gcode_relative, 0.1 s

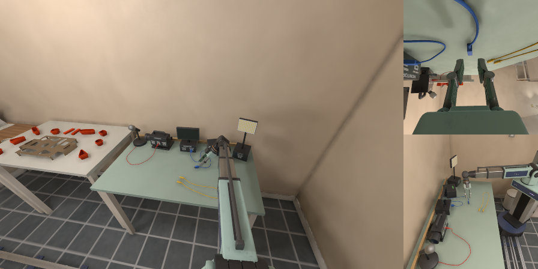R 677 -244 63, 24 62 -75, -93 37 0, 28. Base. Camera 31 125 819, 71 -41 -57, -50 -86 0

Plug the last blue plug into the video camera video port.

G91 G1 X2.7 Y4.7 Z-9.0 A0.0 B0.0 C-0.5 S28.1
